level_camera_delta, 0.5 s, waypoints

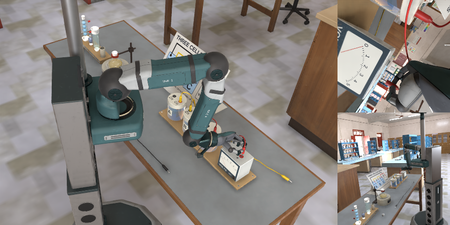R 376 1124 976, 82 23 -52, 54 -5 84, 0, tips 17 35 106, 19 56 108, 6 44 63. Base. Camera 1293, 3 69 73, 100 -5 0

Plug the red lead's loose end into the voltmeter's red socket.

R500512500501500505500t501513493i503487492m500500500 B499500500
